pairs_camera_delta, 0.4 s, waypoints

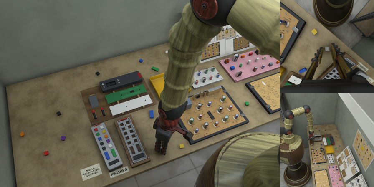R 91 209 1006, -2 60 80, -46 71 -54, 30. Base. Camera 957, 2 -60 -80

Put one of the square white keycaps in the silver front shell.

position x=+0 y=+0 z=-1 rotation rx=+0.1 ry=+0.1 rz=+0.4 grip=-18
